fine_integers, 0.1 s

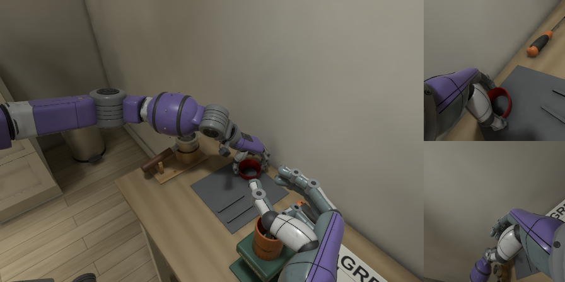R 518 -243 370, 0 100 0, 98 0 -17, 30, tips 15 24 124, 24 69 125, 6 70 125, -10 40 66. L 706 42 31, 2 0 -100, -98 20 -2, 66, tips 15 -6 124, 23 -87 125, 6 -87 125, -10 -41 60. Base. Camera 346 -409 646, 34 67 -66, 89 -46 -1
51793,-24323,36973,-12854,-10804,-10784,3032,1527,2407,12411,2414,6913,12540,633,6965,12494,-976,4014,6589,70616,4183,3113,-19728,24257,-236,6625,1526,-577,12432,2339,-8698,12533,644,-8706,12485,-1021,-4050,6027,0,0,0

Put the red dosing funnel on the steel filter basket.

51773,-24310,36987,-12858,-10808,-10783,2995,1542,2406,12410,2433,6942,12523,625,6944,12481,-974,3993,6519,70617,4183,3813,-19727,24257,-237,5155,1599,-1284,12432,2290,-8335,12541,644,-8232,12434,-1021,-4149,5781,-1,12,0
